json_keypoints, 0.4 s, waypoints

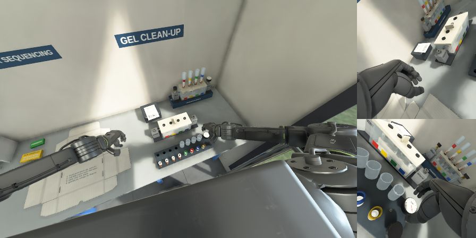R 406 -270 867, 0 0 -100, 97 22 0, 50, tips 12 7 105, 20 70 106, 5 70 105, -8 34 55, -18 33 50. L 412 197 980, 0 0 -100, -96 29 0, 12, tips 12 -27 105, 20 -52 105, 6 -51 105, -8 -34 55, -18 -33 50. Base. Head -14 56. Camera 122 -17 1532, 54 -13 -83, -24 -97 0
{"right": {"points": [405.9, -269.5, 986.9, 371.5, -277.4, 866.9, 439.9, -261.7, 866.8], "thumb": [12.2, 7.4, 104.9], "index": [20.1, 70.3, 105.6], "middle": [5.5, 70.1, 105.1], "ring": [-8.5, 33.9, 55.4], "little": [-18.1, 33.1, 49.8]}, "left": {"points": [412.1, 197.0, 1100.0, 396.5, 201.4, 980.0, 427.0, 191.9, 980.0], "thumb": [12.1, -26.8, 104.9], "index": [19.7, -51.5, 105.4], "middle": [5.5, -51.3, 105.1], "ring": [-8.4, -33.9, 55.4], "little": [-17.7, -33.1, 49.8]}, "base": [0.0, 0.0, 0.000], "head": [-0.244, 0.978]}

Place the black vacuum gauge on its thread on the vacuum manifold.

{"right": {"points": [405.9, -270.7, 968.5, 378.0, -277.0, 848.6, 433.3, -264.3, 848.5], "thumb": [12.3, 13.5, 104.9], "index": [20.1, 62.0, 105.6], "middle": [5.5, 61.8, 105.2], "ring": [-8.5, 33.6, 54.7], "little": [-17.5, 32.7, 50.2]}, "left": {"points": [412.0, 196.9, 1100.1, 396.1, 201.4, 980.1, 427.3, 191.8, 980.0], "thumb": [12.2, -27.1, 105.0], "index": [19.7, -52.1, 105.4], "middle": [5.5, -52.1, 105.1], "ring": [-8.4, -33.9, 54.7], "little": [-17.4, -33.1, 50.0]}}
